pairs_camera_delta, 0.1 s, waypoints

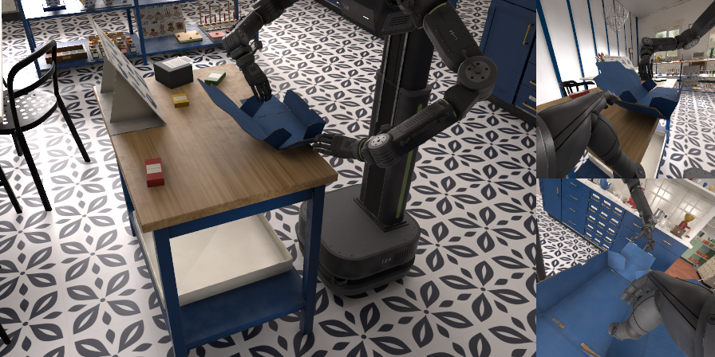R -12 -285 1687, 22 72 66, 48 51 -72, 38, tips 13 11 105, 17 61 105, 3 62 105, -10 62 102, -23 65 92. L 209 -88 1463, -4 18 98, 93 37 -3, 81, tips 12 31 88, 18 -110 90, 4 -111 91, -11 -111 87, -26 -106 69. Base. Camera 1651, 0 -81 -59

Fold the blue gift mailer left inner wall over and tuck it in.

R: position x=-20 y=-13 z=+9 rotation rx=+0.5 ry=+0.1 rz=-1.9 grip=-9 thumb thumb_x=+1 thumb_y=+10 thumb_z=-2 index index_x=+0 index_y=-7 index_z=-1 middle middle_x=+0 middle_y=-5 middle_z=+0 ring ring_x=+0 ring_y=+0 ring_z=+0 little little_x=+0 little_y=-2 little_z=+0 | L: position x=-5 y=+2 z=+14 rotation rx=+8.9 ry=+0.4 rz=-7.3 thumb thumb_x=-1 thumb_y=+0 thumb_z=+1 index index_x=+0 index_y=-1 index_z=-1 middle middle_x=+0 middle_y=+0 middle_z=+0 ring ring_x=+0 ring_y=-1 ring_z=+1 little little_x=-1 little_y=+0 little_z=+0 | base forward=+0 left=+1 turn_left=+0.0
